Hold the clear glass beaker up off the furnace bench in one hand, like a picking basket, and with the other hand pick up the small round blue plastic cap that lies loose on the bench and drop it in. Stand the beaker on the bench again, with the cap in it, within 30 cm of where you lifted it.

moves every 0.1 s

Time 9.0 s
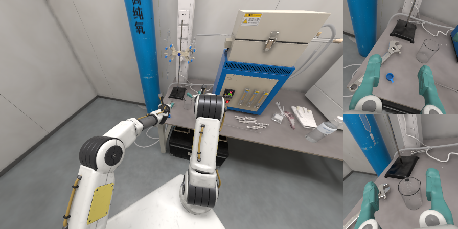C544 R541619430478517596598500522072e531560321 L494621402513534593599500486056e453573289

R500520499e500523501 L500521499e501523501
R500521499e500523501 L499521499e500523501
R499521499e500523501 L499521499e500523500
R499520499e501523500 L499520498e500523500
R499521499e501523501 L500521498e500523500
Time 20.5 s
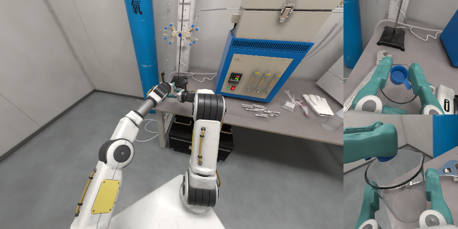C544 R499608414421518559560500580070e529558317 L499592416526526593596500473024e456587295

hold
hold
hold
hold
hold
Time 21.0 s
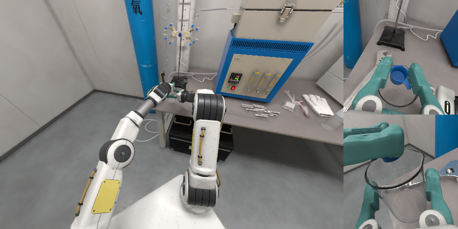C544 R499608414421518558559500581070e529558317 L499592416526526593596500473024e456587295

hold
hold
hold
L499499497500500500517
hold
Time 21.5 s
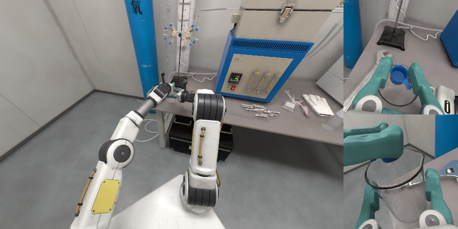C544 R499608414421518558559500581070e529558317 L499592416526526593596500473024e456587295

hold
hold
hold
hold
hold
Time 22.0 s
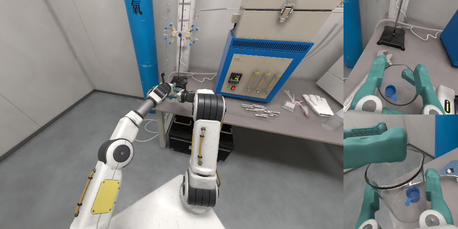C544 R499608414421518558559500581070e529558317 L499592416526526593596500473042e456586295

L500499499
hold
hold
hold
R505499504500503500500 L498498496
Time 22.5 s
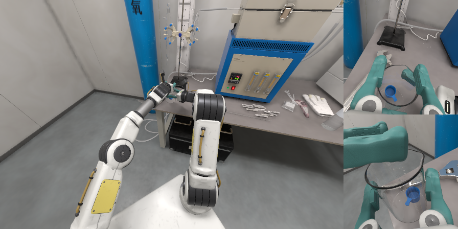C544 R499608414421518558559500581070e529558317 L499592416526526593596500473042e456587295

R511500510500507500500 L496497493
R519500519501511500500 L494495489
R525501525501515500500 L492494486
R530502529500517500500 L489493484
R532502530500518500500e506508509 L487494481
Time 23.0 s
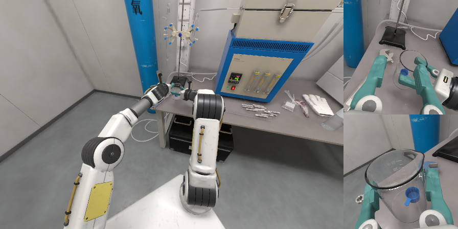C544 R510609426435518574575500566070e530560320 L495590411526526593596500473042e452577291

R532502530500518500500 L484495479498499501500
R532502530501519500500 L482496477497499501500
R532502530501519500500 L481497476497499501500
R533502530501519500500 L480498476496499501500
R532503529500518500500 L481498477496498501500
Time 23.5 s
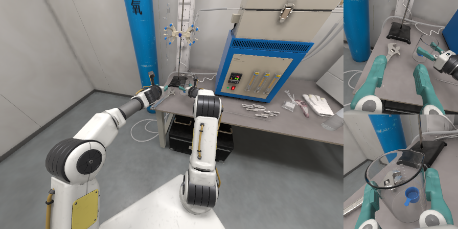C544 R526611441461517590592500540070e531565325 L486589400524530592597500475042e447564280

R530505528500518500500 L481498477496498501500
R525510523500515500500 L484498478496499501500
R518516516500511500500 L485498480496499501500
R511519509501507499500 L487499483
R505518503 L489499486498500501500
